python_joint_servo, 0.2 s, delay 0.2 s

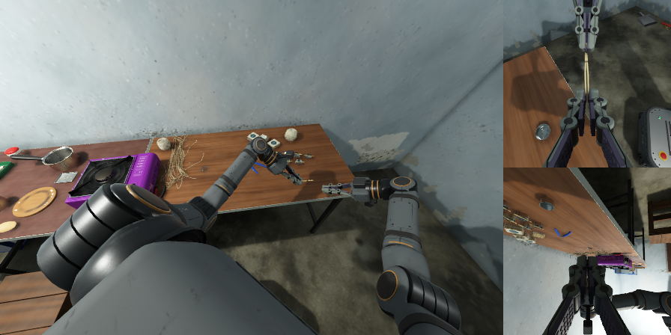R joints 45 -6 42 50 -93 80, 591 26 184, -14 81 -58, -98 -21 -6, 1. L joints 17 16 81 69 -84 -78, 563 140 181, 23 -79 -57, -97 -25 -5, 4. Torso joints 781. Camera 117 48 760, 51 39 -77, 60 -80 0
right.servo_j([0.780, -0.105, 0.738, 0.878, -1.616, 1.404])
right.gripper.move(0.001)
left.servo_j([0.304, 0.277, 1.422, 1.200, -1.463, -1.362])
left.gripper.move(0.004)
torso.move(0.781)

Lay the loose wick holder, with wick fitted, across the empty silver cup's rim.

right.servo_j([0.761, -0.128, 0.790, 0.862, -1.627, 1.440])
right.gripper.move(0.000)
left.servo_j([0.361, 0.174, 1.416, 1.100, -1.502, -1.342])
left.gripper.move(0.000)
